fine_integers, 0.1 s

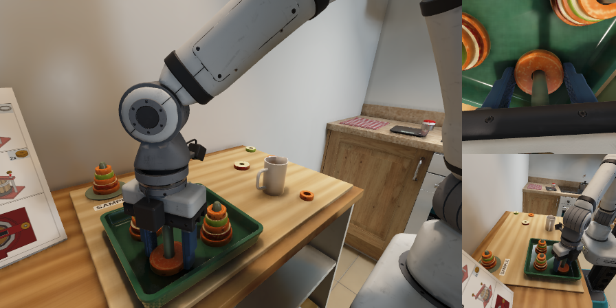R 382 385 35, -1 -1 -100, -87 -49 1, 59. Base. Camera 120 501 306, 69 -63 -34, -66 -75 4
38221,38471,3485,27090,-15755,-42,5860,0,0,0

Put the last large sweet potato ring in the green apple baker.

38147,38489,3405,27113,-15765,-36,7360,-21,0,0
